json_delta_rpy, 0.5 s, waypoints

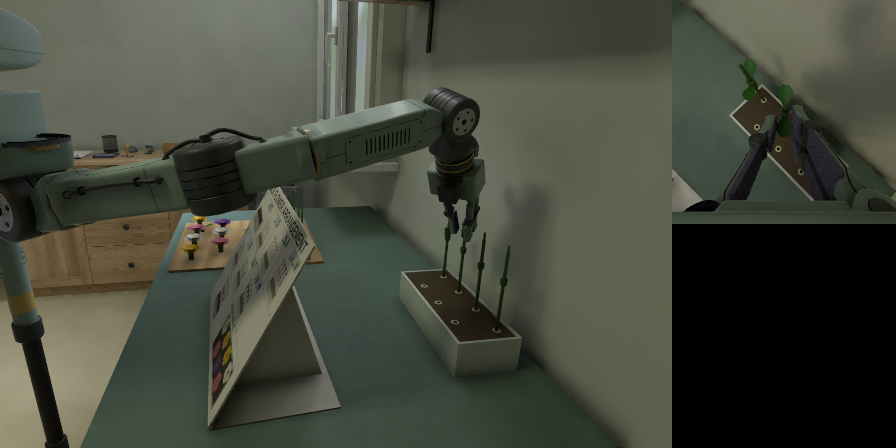R 969 -56 211, 37 34 -87, 67 -74 0, 18. Base. Camera 565 -778 465, 20 93 -31, 98 -21 2

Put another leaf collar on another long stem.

{"arm": {"position": {"x": -0.8, "y": 0.4, "z": -21.8}, "rotation": {"roll": 0.1, "pitch": 0.0, "yaw": 0.0}, "grip": 0.14}, "base": {"forward": -0.1, "left": -0.1, "turn_left": 0.0}}
